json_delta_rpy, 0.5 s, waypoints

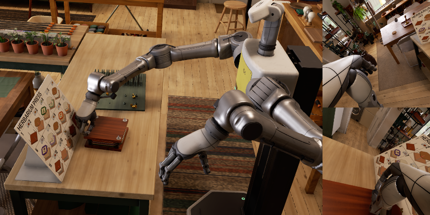R 778 38 79, 0 0 -100, 49 87 0, 4, tips 17 37 122, 19 67 123, 7 48 70, -11 45 62. L 403 615 408, 0 -1 -100, -97 -26 0, 104, tips 9 10 133, 25 -112 135, 6 -113 135, -11 -113 131. Base. Camera 507 1358 1107, -3 -83 -55, -100 0 6

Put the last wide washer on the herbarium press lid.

{"right": {"position": {"x": -0.5, "y": 0.3, "z": -11.0}, "grip": 0.00, "thumb": {"thumb_x": 0.0, "thumb_y": 5.9, "thumb_z": -2.0}, "index": {"index_x": 0.6, "index_y": -4.5, "index_z": -1.3}, "middle": {"middle_x": 0.0, "middle_y": 0.0, "middle_z": -0.1}, "ring": {"ring_x": 0.0, "ring_y": 0.1, "ring_z": 0.0}}, "left": {"position": {"x": -0.1, "y": 0.0, "z": 0.0}}, "base": {"forward": 0.1, "left": 0.0, "turn_left": 0.0}}
